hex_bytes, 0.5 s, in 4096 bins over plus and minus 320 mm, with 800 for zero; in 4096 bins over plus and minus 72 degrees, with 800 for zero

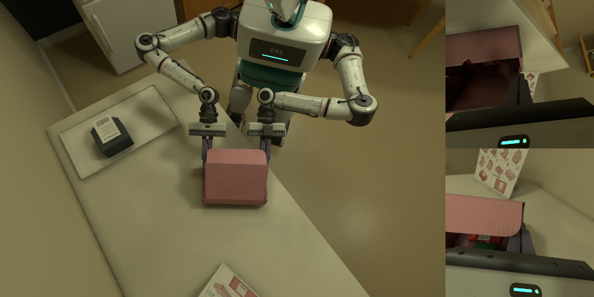R -47 907 297, -4 48 -88, -100 2 5, 2. L 164 909 299, -1 48 -88, 100 2 0, 2. Base. Camera 1808, 1 92 38, 100 -1 0

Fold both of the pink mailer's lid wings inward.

7C180480380C89F80BFFF83E80680A80475B809FFE800800800
